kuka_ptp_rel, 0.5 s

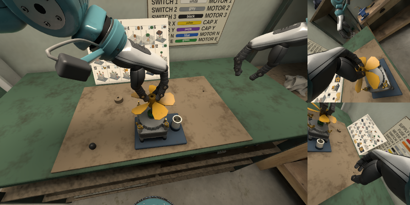R joints 137 71 -100 108 111 -70 -7, 498 -288 202, 0 0 -100, 71 71 0, 24, tips 15 28 125, 23 66 126, 6 67 126. L joints 131 35 -90 122 103 -55 26, 404 6 198, 0 -4 -100, -40 91 -4, 12, tips 15 -33 124, 24 -60 125, 5 -60 125. Torso joints 189. Base. Head 0 48. Camera 199 0 400, 67 0 -74, 0 -100 0

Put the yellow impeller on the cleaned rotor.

L: PTP_REL {A1 -2.35, A2 0.19, A3 -2.26, A4 2.52, A5 -5.46, A6 2.14, A7 2.56}
L: GRIP(0.0)
